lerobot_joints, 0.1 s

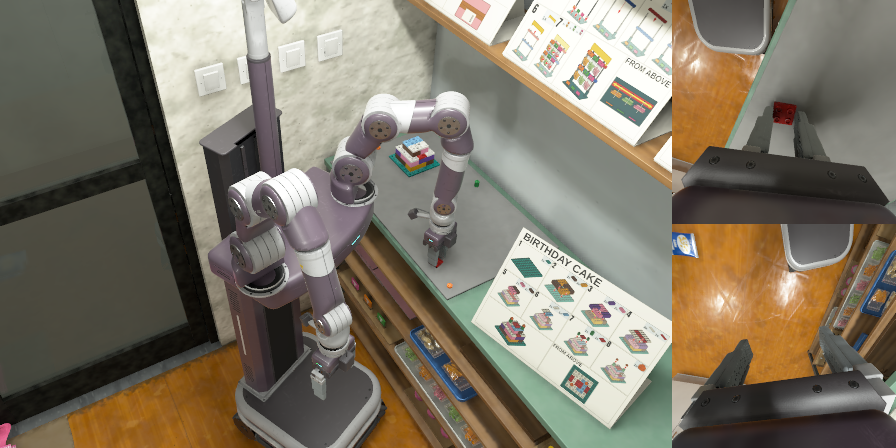R joints 14 7 34 119 0 19 -14, 326 -254 965, 0 0 -100, 0 100 0, 94. L joints 26 26 42 116 -1 -4 -31, 282 297 854, 0 0 -100, 10 100 0, 31. Torso joints 756. Base. Camera 821 -866 2231, -44 56 -70, 80 60 -2
{"right_j1.pos": 13.9, "right_j2.pos": 7.3, "right_j3.pos": 34.1, "right_j4.pos": 119.3, "right_j5.pos": 0.1, "right_j6.pos": 19.4, "right_j7.pos": -14.0, "right_grip.pos": 100, "left_j1.pos": 26.1, "left_j2.pos": 25.8, "left_j3.pos": 41.9, "left_j4.pos": 116.2, "left_j5.pos": -0.6, "left_j6.pos": -4.0, "left_j7.pos": -31.1, "left_grip.pos": 33, "t1.pos": 755.8, "forward.pos": 0.0, "left.pos": 0.0, "turn_left.pos": 0.0}

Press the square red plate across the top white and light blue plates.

{"right_j1.pos": 13.9, "right_j2.pos": 7.0, "right_j3.pos": 34.0, "right_j4.pos": 119.4, "right_j5.pos": 0.1, "right_j6.pos": 19.6, "right_j7.pos": -14.0, "right_grip.pos": 100, "left_j1.pos": 26.1, "left_j2.pos": 26.9, "left_j3.pos": 42.0, "left_j4.pos": 116.0, "left_j5.pos": 0.8, "left_j6.pos": -5.2, "left_j7.pos": -32.5, "left_grip.pos": 34, "t1.pos": 754.5, "forward.pos": -0.1, "left.pos": 0.0, "turn_left.pos": 0.0}
